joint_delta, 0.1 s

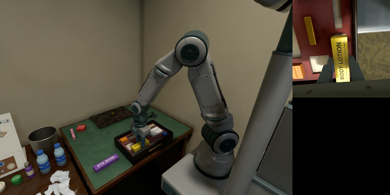R joints -57 20 -32 133 20 32 100, 372 173 81, 0 0 -100, -100 -1 0, 29. Torso joints 448. Base. Camera -130 566 638, 69 -59 -41, -64 -77 2

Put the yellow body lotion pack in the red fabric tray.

R503501503501504497496492 B500500500
